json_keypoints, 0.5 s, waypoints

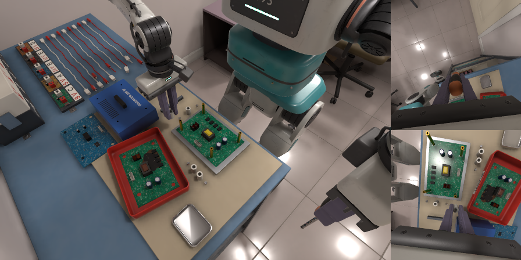R 401 -86 91, 0 0 -100, 100 0 0, 16. L 406 362 253, 0 0 -100, 98 -18 0, 29. Base. Camera 615 302 614, -35 -45 -82, -74 67 -5
{"right": {"points": [400.8, -86.4, 210.7, 383.3, -86.5, 90.7, 419.0, -86.5, 90.8]}, "left": {"points": [406.7, 362.3, 373.0, 430.1, 357.9, 252.9, 382.1, 366.5, 253.2]}, "base": [0.0, 0.0, 0.000]}

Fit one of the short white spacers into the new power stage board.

{"right": {"points": [393.7, -50.5, 254.8, 383.9, -50.7, 134.8, 403.9, -50.6, 134.8]}, "left": {"points": [406.7, 362.5, 373.0, 416.1, 360.6, 252.9, 396.3, 364.1, 253.0]}, "base": [0.1, 0.1, 0.000]}
